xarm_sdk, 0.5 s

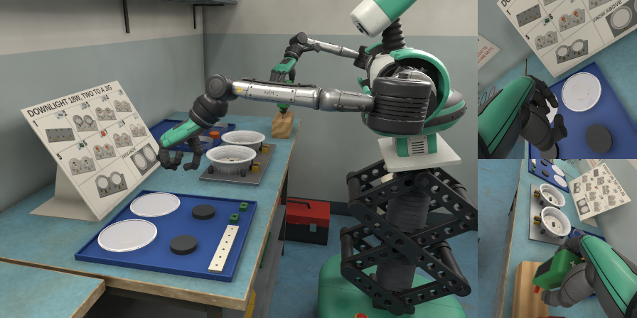R 431 -262 959, -1 3 -100, 45 89 3, 64, tips 15 8 125, 21 87 126, 4 86 126, -12 87 121, -28 89 109. L 575 477 904, 0 0 -100, -98 -18 1, 4, tips 17 -33 106, 18 -61 108, 7 -43 74, -10 -40 66, -21 -39 60. Base. Camera 263 1178 1229, 22 -91 -36, -97 -24 0
right.set_servo_cartesian([430.7, -262.0, 959.4, 178.5, -1.3, 153.5])
right.set_gripper_position(567)
right.move_thumb(15.3, 7.6, 124.5)
right.move_index(20.8, 86.7, 125.6)
right.move_middle(3.8, 86.5, 125.6)
right.move_ring(-12.2, 86.7, 121.4)
right.move_little(-27.6, 89.0, 109.3)
left.set_servo_cartesian([574.5, 477.2, 903.9, 179.7, -0.1, -79.7])
left.set_gripper_position(37)
left.move_thumb(17.4, -32.9, 106.4)
left.move_index(17.9, -61.1, 108.2)
left.move_middle(6.6, -43.1, 73.9)
left.move_ring(-9.7, -40.3, 65.7)
left.move_little(-21.1, -38.7, 59.5)
base.move(0.0, 0.0, 0.0)

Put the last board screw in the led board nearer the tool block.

right.set_servo_cartesian([431.0, -262.0, 965.0, 178.5, -1.3, 153.5])
right.set_gripper_position(565)
right.move_thumb(15.5, 7.0, 124.8)
right.move_index(20.8, 86.5, 125.6)
right.move_middle(3.8, 86.3, 125.6)
right.move_ring(-12.2, 86.9, 121.4)
right.move_little(-27.5, 89.0, 109.4)
left.set_servo_cartesian([574.1, 477.1, 909.2, 179.7, -0.1, -79.7])
left.move_thumb(17.4, -33.0, 106.4)
left.move_index(17.8, -60.8, 108.1)
left.move_middle(6.6, -43.2, 74.1)
left.move_ring(-9.8, -40.2, 65.7)
left.move_little(-20.8, -38.7, 59.6)
